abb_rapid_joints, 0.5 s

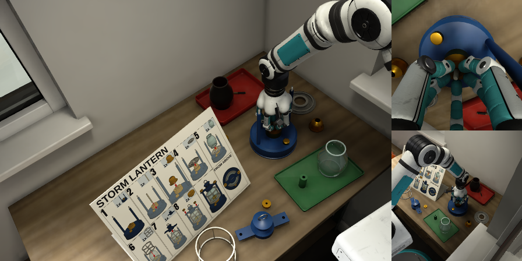R joints -2 46 97 -2 38 -4, 607 20 98, -3 -2 -100, 99 13 -3, 20, tips 0 -18 147, 17 -5 147, 11 15 147, -11 15 147, -17 -6 147. Torso joints 773. Base. Camera 8 520 1065, 58 -22 -78, -49 -86 -12
MoveAbsJ [-2.5,46.5,97.5,-1.6,37.6,-3.9], vmax, fine, tool0;
g_MoveTo 20.5;
Set_thumb [0.0,-18.1,146.7];
Set_index [17.0,-5.3,146.6];
Set_middle [10.8,14.6,146.9];
Set_ring [-11.0,14.8,146.8];
Set_little [-17.4,-5.7,147.2];
Set_torso [773.3];
Set_base [0.0,0.0,0.0];

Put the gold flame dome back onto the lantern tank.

MoveAbsJ [-2.4,34.6,99.1,-1.3,47.9,-4.4], vmax, fine, tool0;
g_MoveTo 52.0;
Set_thumb [0.0,-33.4,146.7];
Set_index [31.6,-10.4,146.4];
Set_middle [20.0,27.0,146.7];
Set_ring [-19.9,26.8,146.6];
Set_little [-32.6,-10.3,147.0];
Set_base [0.2,0.0,0.0];
